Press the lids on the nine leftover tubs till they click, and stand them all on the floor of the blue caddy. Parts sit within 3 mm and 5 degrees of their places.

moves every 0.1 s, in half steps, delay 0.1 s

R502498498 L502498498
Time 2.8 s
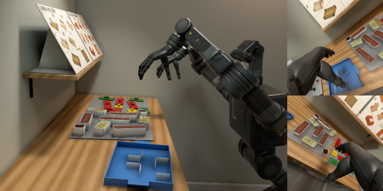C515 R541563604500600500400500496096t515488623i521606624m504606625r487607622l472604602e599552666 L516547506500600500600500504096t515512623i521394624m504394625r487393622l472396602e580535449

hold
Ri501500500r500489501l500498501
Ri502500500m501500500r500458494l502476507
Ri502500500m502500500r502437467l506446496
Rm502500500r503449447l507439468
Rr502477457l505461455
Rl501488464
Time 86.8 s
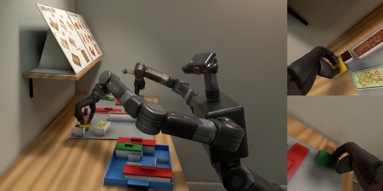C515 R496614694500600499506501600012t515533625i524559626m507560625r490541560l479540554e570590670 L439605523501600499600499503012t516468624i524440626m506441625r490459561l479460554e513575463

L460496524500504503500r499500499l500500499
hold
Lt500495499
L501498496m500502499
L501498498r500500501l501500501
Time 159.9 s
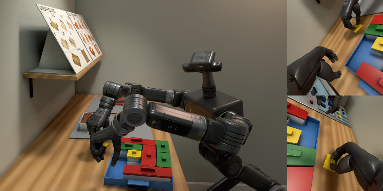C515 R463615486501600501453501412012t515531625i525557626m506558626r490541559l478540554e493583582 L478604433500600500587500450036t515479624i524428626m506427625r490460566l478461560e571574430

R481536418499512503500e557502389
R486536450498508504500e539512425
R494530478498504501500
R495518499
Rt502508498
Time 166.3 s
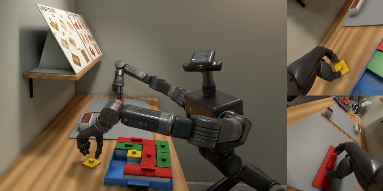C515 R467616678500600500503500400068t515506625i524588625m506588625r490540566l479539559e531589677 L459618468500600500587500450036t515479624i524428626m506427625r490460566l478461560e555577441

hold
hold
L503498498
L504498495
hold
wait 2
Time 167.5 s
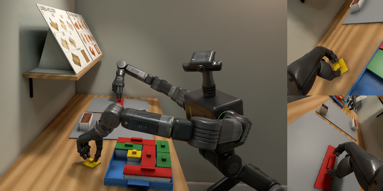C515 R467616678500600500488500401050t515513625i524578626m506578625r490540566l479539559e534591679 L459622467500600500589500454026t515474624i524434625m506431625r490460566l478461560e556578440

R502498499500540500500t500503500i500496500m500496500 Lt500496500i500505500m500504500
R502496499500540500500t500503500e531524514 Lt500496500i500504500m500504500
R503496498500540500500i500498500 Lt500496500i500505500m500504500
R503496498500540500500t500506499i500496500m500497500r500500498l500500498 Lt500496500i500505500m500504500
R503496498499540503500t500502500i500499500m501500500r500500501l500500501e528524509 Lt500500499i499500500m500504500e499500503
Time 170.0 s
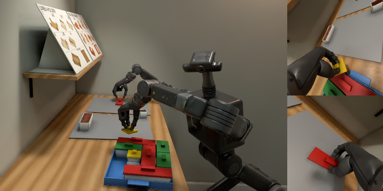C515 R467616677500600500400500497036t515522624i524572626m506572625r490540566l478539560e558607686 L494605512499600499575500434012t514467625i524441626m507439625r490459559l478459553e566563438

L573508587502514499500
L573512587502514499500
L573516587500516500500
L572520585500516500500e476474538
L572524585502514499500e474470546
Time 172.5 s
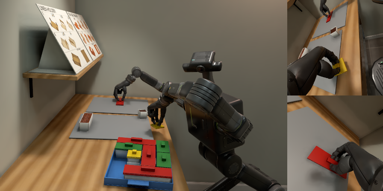C515 R467621677500600500400500496014t515529625i524558626m506558626r490540566l478539560e560608686 L526614552500600500557500418012t515467625i524441625m507439625r490458559l478459553e556551456

Rt501516495i498491498m500497497r500500497l500500498
Rt502523493i498489497m499494496l501500497
Ri498489496m499492496r500500497
Rr500500497l501501497
R502494496i497488495r500500497
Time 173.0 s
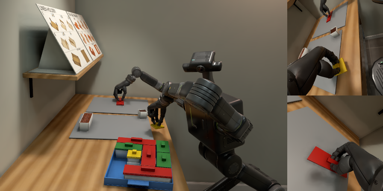C515 R467621677500600500400500496011t515532624i524557626m506559625r490540563l479539557e560608686 L526614552500600500557500418013t515468625i524441625m507439625r490458559l478459553e556551456

R503476489r500500497l500500498
R501458474r500500497l500500498
R500462437
R498478403t504520493r500501497l500501498
R499490384
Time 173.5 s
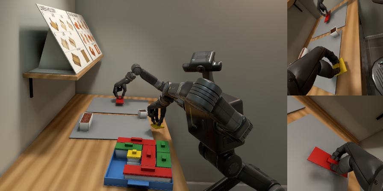C515 R467616669500600500400500496011t514532624i523557626m506558625r490540559l479540553e557606686 L526614552500600500557500418013t515468625i524441625m507439625r490458559l478459553e556551456

R498494380e463484492
R498498383r499501499l500501498
R498496383
R499498384
R498496380r500502499
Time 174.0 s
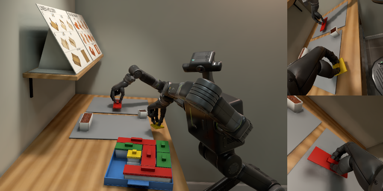C515 R466615639500600500400500497011t515532624i523557626m506558625r490542557l478542551e548600684 L526614552500600500557500418013t515468625i524441625m507439625r490458559l478459553e556551456

R499498382
R499496382
R498496383
R498496383e423452448
R498498383e423450441
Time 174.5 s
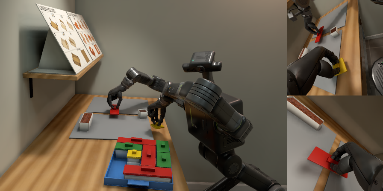C515 R465615608500600500400500497011t515532624i523557626m506558625r490543556l478542551e530589677 L526614552500600500557500418013t515468625i524441625m507439625r490458559l478459553e556551456

R499496382e424448431
R499496382
R498496383
R499498384
R499498382
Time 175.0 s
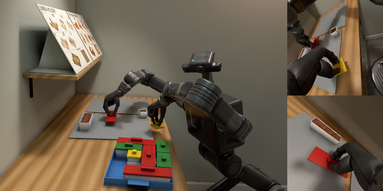C515 R464615578500600500400500497011t515532624i523557626m506558625r490543556l478542551e510577658 L526614552500600500557500418013t515468625i524441625m507439625r490458559l478459553e556551456

R499496382e447468394
R499496382e455470394
R499496382e462476390
R498498383e469486388
R498496383e476486386 L502496499501500502500
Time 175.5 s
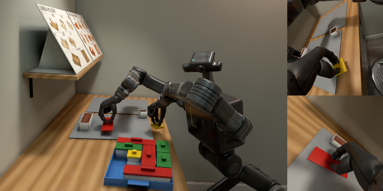C515 R463615548500600501400500497011t515532624i523557626m506558625r490543556l478542551e497569631 L526614552500600500557500418013t515468625i524441625m507439625r490458559l478459553e556551456

R499498384
R500496383
R499498382
R498498383i498487495m500493497e509500383
R498502387
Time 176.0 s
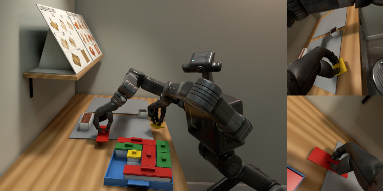C515 R462615517500600501400500497011t515532624i523557626m506558625r490543556l478542551e493568601 L526614552500600500557500418013t515468625i524441625m507439625r490458559l478459553e556551456

R498516403
R499536428 L503500501
R498540462
R501532486
R502516499
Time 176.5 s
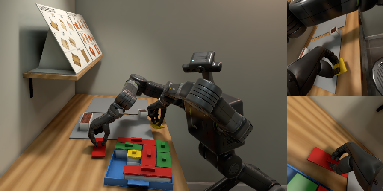C515 R461622498500600501400500497011t515532624i524557626m506559625r490543556l478542551e496572578 L526614551500600500557500418013t515468625i524441625m507439625r490458559l478459553e556551456

hold
hold
hold
hold
L501498502
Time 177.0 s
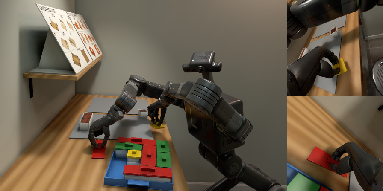C515 R461624498500600500400500496011t515532624i524557626m506559625r490543556l478542551e496573578 L526614552500600500557500418013t515468625i524441625m507439625r490458559l478459553e556551456

R500498504
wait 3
Rt502510498i498493498m500496499
R501496502t500499500i500499500m500499500
Ri500501500m500501500
R502492503t500499500i500502500m500502500
R503476505t500499500i500503500m500503500
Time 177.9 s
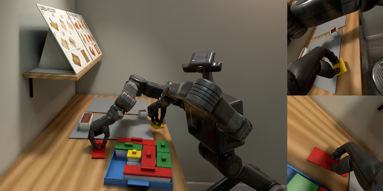C515 R461623498500600500400500497014t514529625i524557626m506559625r490543556l478542551e496573579 L526614552500600500557500418013t515468625i524441625m507439625r490458559l478459553e556551456

R504456511500498500500t500498500i500503500m500503500
R506446534500496500500t501493500i500511500m500508500r500498504l500499503e500468535
R507448563500492500500t501491500i500512500m500510500r500499503
R509456590500490500500t500494500r500498507l501498506
R512468602500488500500r500500504l500499503
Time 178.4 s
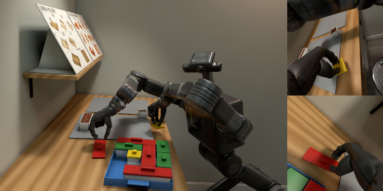C515 R462614505500600500400500494029t515524625i524568626m506568625r490542559l478541553e496567586 L526614552500600500557501418013t515468625i524441625m507439625r490458559l478459553e556551456

R514474606500488500500m500502500r500500504e492490612
R514474606502488499500r500500502l500500502e503490610
R514472606501488497500r500500502e509494609
R513476604501488497500
R513474604500488500500r500499501l501500502
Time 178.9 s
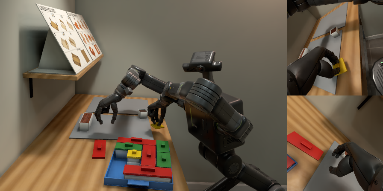C515 R465607531500600500401500483037t515521625i524572626m506572625r490541564l478540557e495565615 L526614552500600500557500418013t515468625i524441625m507439625r490458559l478459553e556551456

R513476604502488499500r500499501
R513472604502488499500
R515472603502488499500r500500501e541514601 Lt502493498m500502499
R515474603500490500500
R513474597500490500500
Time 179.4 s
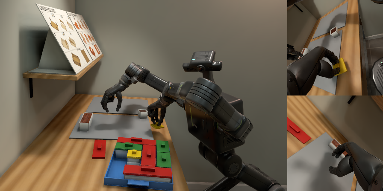C515 R468601558500600500404500472037t515521625i524572626m506572625r490540566l479540559e502568643 L526614552500600500557500418013t515468625i524441625m507439625r490458559l478459553e556551456

R513476581502490499500
R511484558502492499500
R506492529
hold
R502496499
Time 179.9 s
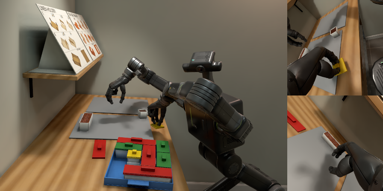C515 R470597577500600500406500466037t515521625i524572626m506572625r490541566l479540559e511573658 L526614552500600500557500418012t515467625i524441625m507439625r490458559l478459553e556551456

hold
hold
R502498499
hold
R502498496
hold
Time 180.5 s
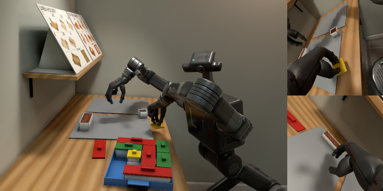C515 R470596577500600500406500466037t515521625i524572626m506572625r490541566l479540559e511573658 L526614552500600500557500418012t515467625i524441625m507439625r490458559l478459553e556551456

hold
hold
B500499496
B499496483
R502498499 B498491464
B497487448
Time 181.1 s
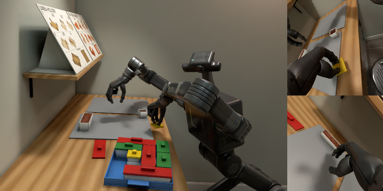C515 R470596581500600501405500469037t515521625i524572626m506573625r490541566l479540559e513573660 L526614555500600501554501416012t515467625i524441625m507439625r490458559l478459553e554551457

B496484438
B496483433
B496483436
B497486445
B498489458
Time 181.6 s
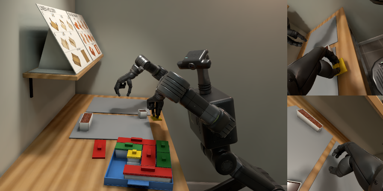C515 R478597620500600500400500490037t515521625i524572626m506572625r490541566l479540559e536573686 L526614583500600500535500406012t515467625i524441625m507439625r490458559l478459553e533551479

B499495478
hold
hold
hold
hold
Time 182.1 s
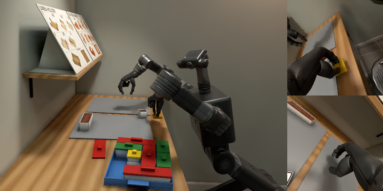C515 R481596629500600500400500496037t515521625i524572626m506572625r490541566l479540559e545573694 L527614588500600500529500404012t515467625i524441625m507439625r490458559l478459553e526551488

R503498503 L500494503
L493478505
L484462509
L462450525
L439452542
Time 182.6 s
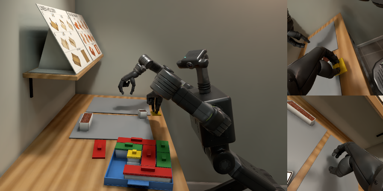C515 R481596629500600500400500496037t515521625i524572626m506572625r490541566l479540559e545573694 L525609591500600500529500404012t515467625i524441625m507439625r490458559l478459553e526551489

R501498499 L425468554e475510555
L421484556
L432494547
L450496533
L475496516
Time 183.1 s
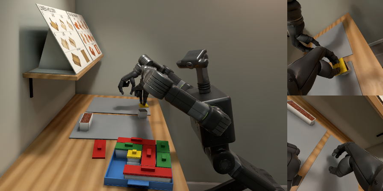C515 R481597629500600500400500496037t515521625i524572626m506572625r490541566l479540559e545573694 L506603604500600500529500404012t515467625i524441625m507439625r490458559l478459553e520554501

hold
hold
hold
L510512495500492500500
L518524492500484500500
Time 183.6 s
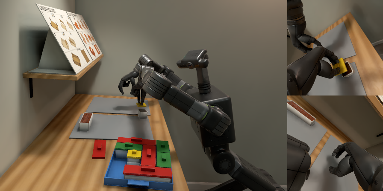C515 R481596629500600500400500496037t515521625i524572626m506572625r490541566l479540559e545573694 L504603605500600500530500404012t515467625i524441625m507439625r490458559l478459553e519555503

L518532492500486500500e510484498
L512534492500492500500
L507534495500496500500
L503530497
L501526499
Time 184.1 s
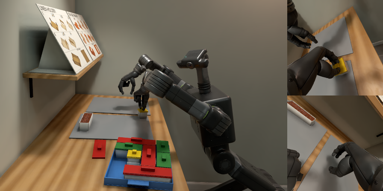C515 R481596629500600500400500496037t515521625i524572626m506572625r490541566l479540559e545573694 L507611604500600500538500407012t515468625i524442625m507439625r490458559l478459553e521553503

L503534497
L503534497t501493498i499504499
L503532497
L501516499
L503494497
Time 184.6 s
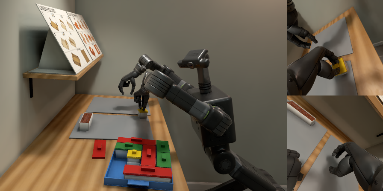C515 R481597629500600500400500496037t515521625i524572626m506572625r490541566l479540559e545573694 L507612604500600501538501408012t514468624i524442625m507439625r490458559l478459553e520554503

L503464497e510484501
L503434497
L505422497
L505434497
L501460499
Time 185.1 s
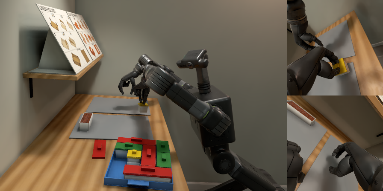C515 R481596629500600500400500496037t515521625i524572626m506572625r490541566l479540559e545573694 L507600604500600500538500407012t515467624i524441625m507439625r490458559l478459553e522551502

hold
L501498499
hold
hold
hold
hold
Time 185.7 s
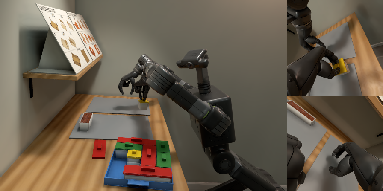C515 R481596629500600500400500496037t515521625i524572626m506572625r490541566l479540559e545573694 L507597604500600500538500407012t515467624i524441625m507439625r490458559l478459553e523550502

L500494476500494500500
L500490449500488500500e519488458
L496486417500480500500e533484430
L497482398500476500500
L496482390500474500500
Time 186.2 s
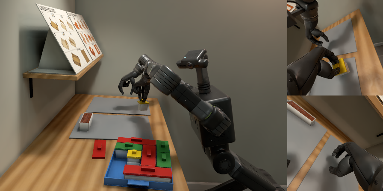C515 R481597629500600500400500496037t515521625i524572626m506572625r490541566l479540559e545573694 L506596592500600500547500412012t515467624i524441625m507439625r490458559l478459553e527547494

L496482387499472501500e550500405
L496484387499472501500e553504413
L496484387499472499500e556510416
L495488386499472499500e556520419
L495490386500472500500e558526423
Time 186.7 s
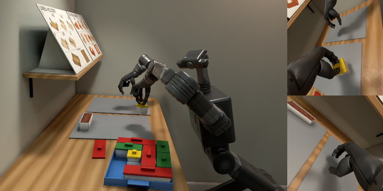C515 R481596629500600500400500496037t515521625i524572626m506572625r490541566l479540559e545573694 L505592563500600500567500426012t515467624i524441625m507439625r490458559l478459553e540548471

L495492386499472501500e559530427
L496494387497474500500
L498494388499474499500e547552438
L496498387499472499500
L495498386499472499500
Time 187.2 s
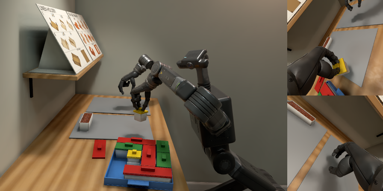C515 R481596629500600500400500496037t515521625i524572626m506572625r490541566l479540559e545573694 L503591534500600500583500445012t515467624i524441625m507439625r490458559l478459553e555558451

L495496386497472500500
L495496388499472501500
L495496388499472501500
L495498388499472499500
L495498388499472499500
